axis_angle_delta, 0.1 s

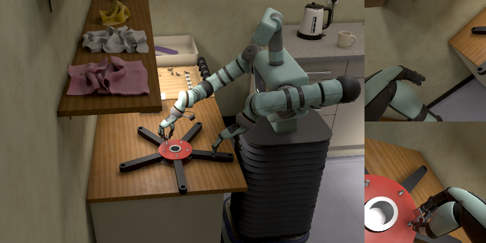R 544 32 81, 3 -1 -100, 95 30 3, 9, tips 13 27 105, 20 48 105, 5 48 105. L 361 470 311, 0 0 -100, -98 -18 0, 81, tips 13 10 103, 18 -89 104, 3 -90 105. Base. Camera 628 1539 1123, -9 -84 -54, -99 10 0

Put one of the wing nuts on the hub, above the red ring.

right position: 0.0 0.0 -0.4; rotation: -0.56 0.48 0.68 1.5; gripper: 0.0; thumb: 0.2 1.2 -0.4; index: -0.2 -0.7 -0.3; middle: 0.0 -0.6 -0.3
left position: 0.0 0.0 0.0; rotation: 1.00 0.06 0.06 0.1; thumb: 0.0 0.0 0.0; index: 0.0 0.0 0.0; middle: 0.0 0.0 0.0
base: 0.0 0.0 0.0
